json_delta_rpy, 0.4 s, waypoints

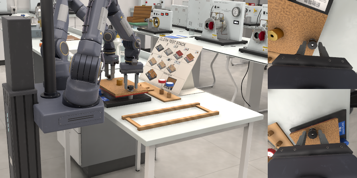R 383 -7 87, 0 0 -100, -97 25 0, 42. L 382 239 87, 1 -1 -100, -20 98 -1, 42. Base. Camera -478 -1538 593, 48 83 -28, 87 -49 2

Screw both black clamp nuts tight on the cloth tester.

{"right": {"position": {"x": -0.6, "y": 0.3, "z": -0.6}, "rotation": {"roll": -0.4, "pitch": -0.2, "yaw": 51.3}}, "left": {"position": {"x": -0.5, "y": -0.4, "z": 0.1}, "rotation": {"roll": -0.1, "pitch": 0.4, "yaw": 51.5}}, "base": {"forward": 0.0, "left": -0.1, "turn_left": 0.0}}
